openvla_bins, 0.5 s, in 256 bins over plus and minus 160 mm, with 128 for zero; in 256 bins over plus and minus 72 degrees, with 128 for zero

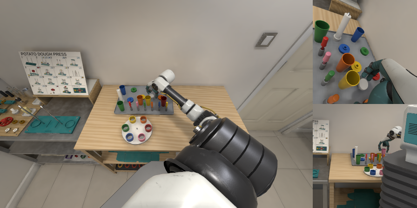R -26 -68 833, 0 64 77, -69 -55 46, 56, tips 15 12 124, 24 82 125, 6 83 125, -10 40 66, -21 39 60. Base. Head -44 50. Camera 710, 0 -64 -76

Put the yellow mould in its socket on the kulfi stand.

110 127 130 128 133 134 149 128 128 128 128 128 128 128 128 128 128 128 128 128 128 128 128 128 128 128 128
